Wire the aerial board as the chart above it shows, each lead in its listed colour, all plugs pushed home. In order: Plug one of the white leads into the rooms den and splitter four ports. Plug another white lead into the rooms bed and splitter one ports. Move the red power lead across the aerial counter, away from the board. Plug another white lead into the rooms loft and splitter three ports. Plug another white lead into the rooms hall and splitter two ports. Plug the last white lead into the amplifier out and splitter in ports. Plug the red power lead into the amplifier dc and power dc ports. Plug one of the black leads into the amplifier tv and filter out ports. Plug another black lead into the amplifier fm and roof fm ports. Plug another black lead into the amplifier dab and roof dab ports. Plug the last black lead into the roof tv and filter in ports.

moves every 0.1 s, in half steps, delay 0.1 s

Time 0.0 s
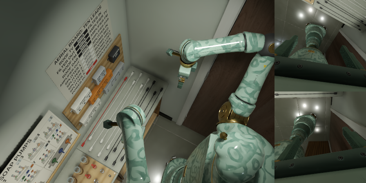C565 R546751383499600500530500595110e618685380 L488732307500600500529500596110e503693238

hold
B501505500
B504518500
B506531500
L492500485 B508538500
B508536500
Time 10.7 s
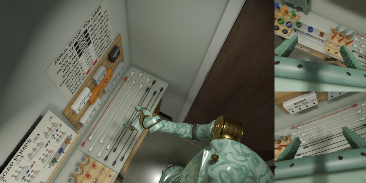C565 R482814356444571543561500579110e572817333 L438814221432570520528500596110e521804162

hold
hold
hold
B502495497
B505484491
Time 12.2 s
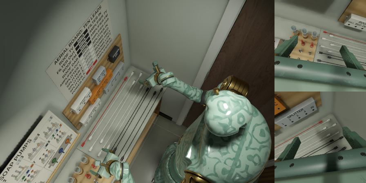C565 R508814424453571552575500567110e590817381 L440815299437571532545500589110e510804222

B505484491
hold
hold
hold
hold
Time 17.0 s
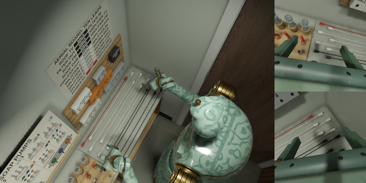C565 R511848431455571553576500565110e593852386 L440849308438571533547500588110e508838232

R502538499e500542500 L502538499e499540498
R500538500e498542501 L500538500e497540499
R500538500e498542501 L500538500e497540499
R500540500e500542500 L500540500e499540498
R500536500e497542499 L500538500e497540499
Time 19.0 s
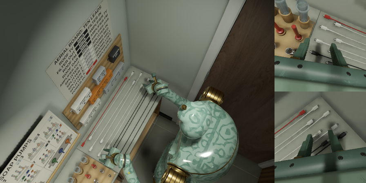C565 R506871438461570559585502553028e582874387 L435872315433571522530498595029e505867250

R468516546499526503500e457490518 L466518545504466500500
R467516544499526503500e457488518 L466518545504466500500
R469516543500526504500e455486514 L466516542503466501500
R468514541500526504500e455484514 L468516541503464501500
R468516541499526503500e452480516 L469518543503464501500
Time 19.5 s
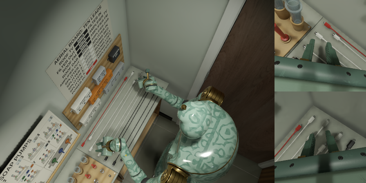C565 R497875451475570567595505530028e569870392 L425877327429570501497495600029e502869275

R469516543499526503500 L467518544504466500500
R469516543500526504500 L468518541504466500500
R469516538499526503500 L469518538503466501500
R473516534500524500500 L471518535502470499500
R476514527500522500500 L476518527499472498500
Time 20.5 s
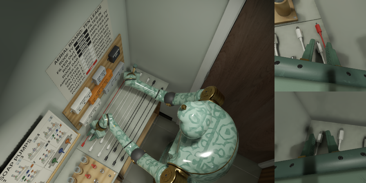C565 R482885468509571570599503484028e541851399 L411888343440571462444497583029e490848311

R490510503500514496500 L490512506496488498500
R494504501 L497504502499494498500
hold
R502498499500500500500
R502498499
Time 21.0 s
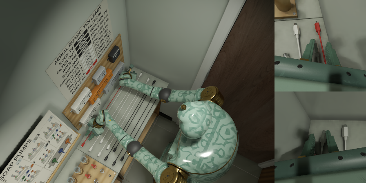C565 R481888468517571569597500475028e537845400 L409890344445571456438500578029e487841316

L499500498
hold
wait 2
R502498499
L502498499
hold
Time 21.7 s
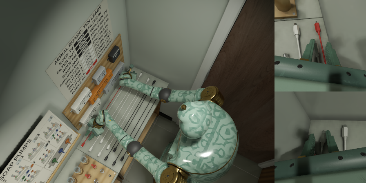C565 R481887468518571569597500475028e537845400 L409890344445571456438500578029e487841316

hold
R503502498 L509500495500494500500
R505506497 L516504491500490500500
R505514497 L514510492500492500500
R503518498 L509518495
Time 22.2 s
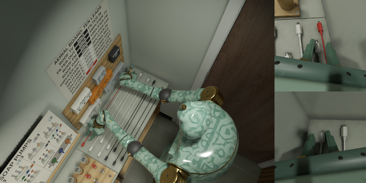C565 R481889468517571569597500475028e537846400 L411890343447571453434500575029e488842316

R502514499 L507514496500494500500
L508504498500490500500
R500500500 L506498499500490500500
L506500499500492500500
R500500500
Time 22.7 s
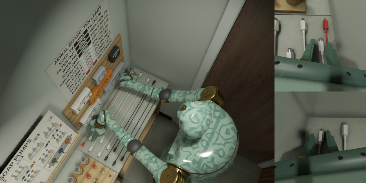C565 R481891468518571569597500475028e537846400 L412893343450570449429500570029e487838318

R502502499 L500502500
R502506499 L499506498
R500510500 L501510497
R500506500 L501510497
R500502500 L501510497501500497500
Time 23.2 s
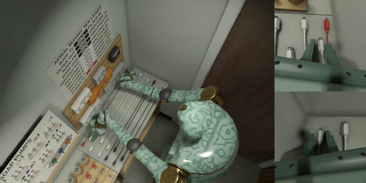C565 R482893468518570569597500475028e537846400 L413893343450570449428500570029e487837319

hold
R500502500500500500472 L501510497501500497471
hold
hold
hold
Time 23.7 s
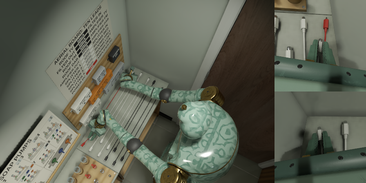C565 R482893468517570569597500475014e537846400 L412893343450570450428499570014e487837319

L502510496
hold
hold
R504486495 L509494495498502497500
R511470491497496499500 L516478491498504497500
R521462484500488500500 L523466487500512500500e532566463
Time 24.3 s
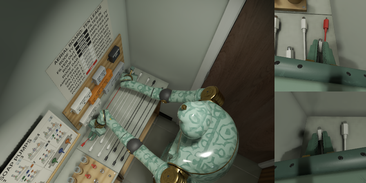C565 R482891467517571568597500476014e539849399 L413893343451571450429500570014e490842317

R528462480500480500500e549552481 L532462487500520500500e540570457
R530464476500474500500e557552483 L534462487501526502500
R527464475502470499500 L533462488502530503500
R518456471502470499500 L528456493507530505500
R508450470500472500500 L522450499514528508500
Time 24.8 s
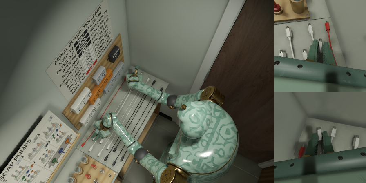C565 R489880461500571571600500499014e553862393 L421882340440571464447497585014e500859304

R497446470499474498500 L517444506518528511500
R490444471499474498500 L516444512522526510500
R490446466500474500500 L520448514523526508500e505518465
R493450460500472500500e505506493 L525450516522528506500
R496454456500470500500 L532454516519530505500
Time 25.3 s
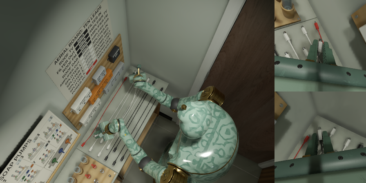C565 R488866452482571568597500525014e555864390 L426867343429570496471476593014e504865295

R499458454500470500500 L538456518519530505500
R500460452500470500500 L539460519518530504500
R500462452500468500500 L539462519514532501500
R498468455500466500500 L538466522506534503500
R496474461500466500500e505504497 L535472526499536505500e492500486
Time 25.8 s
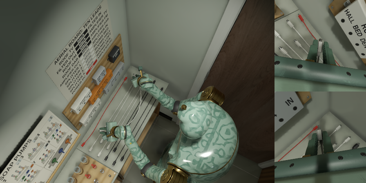C565 R487854439462570560585500553014e557866385 L436856348430566528500461592014e507868289

R495480471500468500500 L527480526491534505500e483496494
R493486479499468498500 L520486528486532503500e481492504
R492494486497470499500 L516492528480528505500
R492496491498474501500 L512496525476526507500
R489498493500476500500 L509500527476524507500
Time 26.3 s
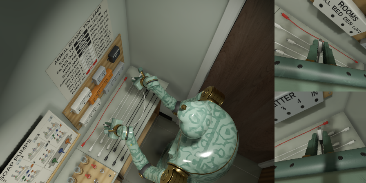C565 R486850432447571547567500575014e558866387 L442852355437567540527471592014e503866290

R484500496500478500500 L503500530479522507500
R475504500500482500500 L497502539479518507500
R467508503500486500500 L491506544479514507500
R466510505500490500500 L486508545483510507500
R469508506501494502500 L485508538488506507500
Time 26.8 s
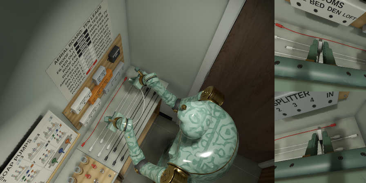C565 R479852432440571536551500586014e557865393 L442853366440571536547495588014e495860297

R480502502 L491504521
hold
R502498499
hold
hold
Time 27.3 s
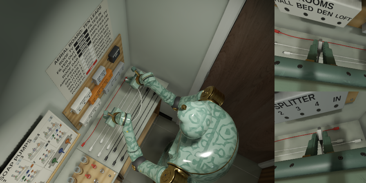C565 R475852433438570535549500587014e557864394 L440854370439571534549500587014e494859298

hold
hold
hold
hold
R492494509497498499500 L485492506498504501500
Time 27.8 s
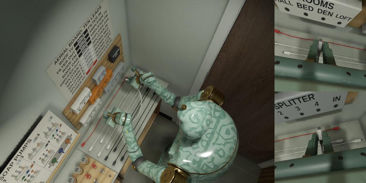C565 R475852433438570535549500587014e557864394 L440854370439571534549500587014e494859298

R483488519496496498500 L470486512498506501500e470478501
R478488522497494495500 L465486515500506500500e467476503
R478490522 L468486513e472478504
R479492516499498498500 L472490511
R480496514 L476494511500502500500
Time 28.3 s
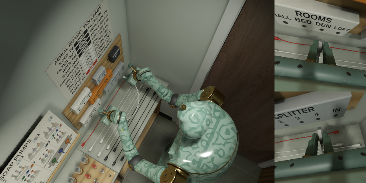C565 R470850438439573531546500589014e551859399 L432851374440571536552500586014e487853299

R481498511 L480496509
R484498509 L482498508
R488498507 L486500508
R489500509 L490500506
R487502510 L488500507
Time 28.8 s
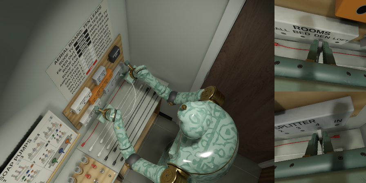C565 R466850440439573531546500589014e549856401 L427851376441572537553500585014e484850300

R485502511 L486502508
R483504510 L484502509
R481504511 L484502509
L486502508
hold
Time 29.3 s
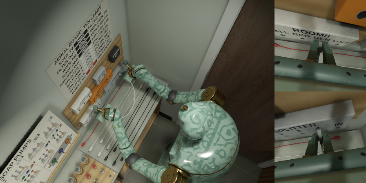C565 R464850441440574531546500589014e548855402 L427851377441572536552500585014e484849301

hold
L484502509
L483502510
L481502511
L479504512
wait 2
L491502505501500502500
L502500499
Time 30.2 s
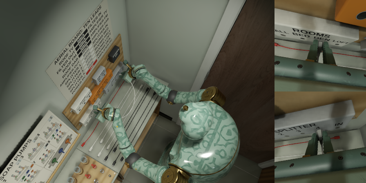C565 R464850441440574531546500589014e548855402 L427851377441573536552500585014e484848301

R485504511 L503500498
hold
hold
L503500501499500498514
hold
hold
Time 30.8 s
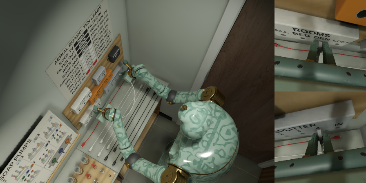C565 R464850441440574530546500589014e548855401 L427851376440572536552500585014e484849301

hold
hold
hold
L497502502
hold
L497502502
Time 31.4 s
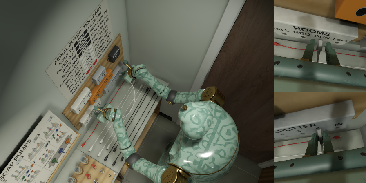C565 R464850441440574531546500589014e548855401 L428850376441572536552500585028e485850301

L498506501
L500510500499500498472
L500510500
hold
hold
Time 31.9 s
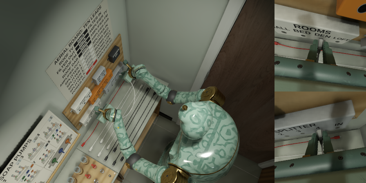C565 R464850441440574531546500589014e548855401 L428851376441572536552500585014e485850301

L498504504
L494504506
L491504508
L484504509
L483504510
L484504509
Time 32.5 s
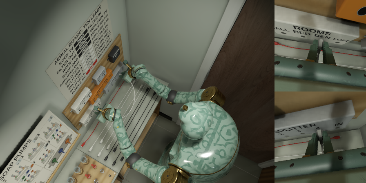C565 R464850441440574531546500589014e548855402 L427851376442573535552500585014e484849302

hold
hold
R491502505501500502500 L493502504
R498500501500500500500 L498500501
L500500500
R498500501501500502514 L498500501500500500514
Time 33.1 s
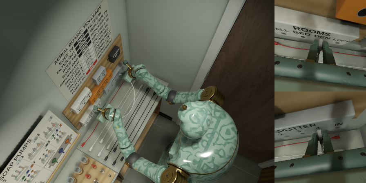C565 R464850441441575530546500589014e547855401 L427851376441573535552500586014e485850301

L498500501
R500502500 L500498500
R503498498
R505494497e503500505 L505494497
R514486492 L516486491
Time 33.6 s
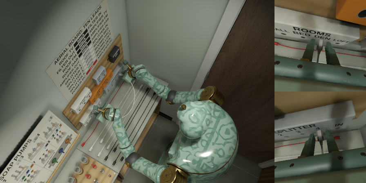C565 R464850441440574531546500589028e548855402 L427851376442573535552500586028e485850302

R527476487 L526478485
R541470483 L535472473e515512498
R550470487501502502481 L537472460499498503481
R563478501502506503500 L532478438502492503500
R573488511503510505500 L521486416502488503500
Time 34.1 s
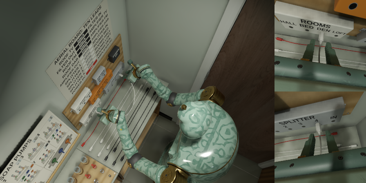C565 R475843438439573532547500588008e550858396 L435844368440572535551500586008e491855300

R567494521502516503500 L503492404500482504500
R558500529501524502500 L486498395499476503500
R552508530500528500500 L477506398500474500500e512520468
R554516527500532500500 L476510405500470500500e507518468
R554524518500534500500 L484516424500468500500e512516477
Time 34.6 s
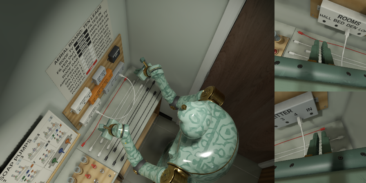C565 R492843445445571544564501577008e556864393 L434844342433570524533500594008e496862291

R554532511500536500500 L495522443502470499500e518514483
R553538504501536502500 L503528461502472499500
R552540498501536502500 L508532474502472499500
R553542495499536503500e545522474 L513532483503472501500
R552544494499536503500e547520473 L517534490503474501500
